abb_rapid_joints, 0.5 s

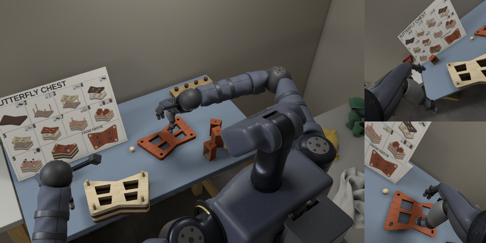R joints 93 31 -94 105 54 -77 87, 581 -60 105, 4 10 -99, 99 -10 3, 64, tips 15 8 125, 24 86 126, 6 87 125, -10 40 66, -21 39 60. L joints 120 93 -94 124 85 -81 31, 424 391 222, 0 0 -100, -100 3 0, 96, tips 15 13 123, 24 -106 124, 7 -106 126, -10 -40 66, -21 -39 60. Torso joints 672. Base. Camera -297 500 1147, 57 -42 -71, -58 -81 1
T_ROB_R: MoveAbsJ [93.2,30.8,-93.6,105.2,53.7,-76.8,87.2], vmax, fine, tool0;
T_ROB_R: g_MoveTo 63.9;
T_ROB_R: Set_thumb [15.3,7.6,124.9];
T_ROB_R: Set_index [23.8,86.4,126.0];
T_ROB_R: Set_middle [6.3,86.7,125.5];
T_ROB_R: Set_ring [-9.9,40.0,65.6];
T_ROB_R: Set_little [-21.3,38.6,59.6];
T_ROB_L: MoveAbsJ [120.2,92.5,-93.6,124.3,85.2,-80.8,30.6], vmax, fine, tool0;
T_ROB_L: g_MoveTo 96.0;
T_ROB_L: Set_thumb [15.3,12.5,122.9];
T_ROB_L: Set_index [24.2,-106.0,124.2];
T_ROB_L: Set_middle [6.5,-106.2,125.5];
T_ROB_L: Set_ring [-9.7,-40.3,66.2];
T_ROB_L: Set_little [-21.1,-38.8,59.6];
Set_torso [671.5];
Set_base [0.0,0.0,0.0];

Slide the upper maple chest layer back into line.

T_ROB_R: MoveAbsJ [93.0,33.0,-95.0,104.1,56.1,-71.7,73.1], vmax, fine, tool0;
T_ROB_R: g_MoveTo 96.0;
T_ROB_R: Set_thumb [15.3,-11.9,122.8];
T_ROB_R: Set_index [23.8,104.8,124.5];
T_ROB_R: Set_middle [6.3,106.4,125.4];
T_ROB_R: Set_ring [-10.0,40.0,65.7];
T_ROB_R: Set_little [-21.1,38.6,59.7];
T_ROB_L: MoveAbsJ [111.8,84.3,-96.8,133.0,79.8,-69.1,37.5], vmax, fine, tool0;
T_ROB_L: Set_thumb [15.3,12.7,123.2];
T_ROB_L: Set_index [24.2,-106.2,124.4];
T_ROB_L: Set_middle [6.5,-106.4,125.5];
T_ROB_L: Set_ring [-9.8,-40.4,65.7];
T_ROB_L: Set_little [-20.9,-38.8,59.7];
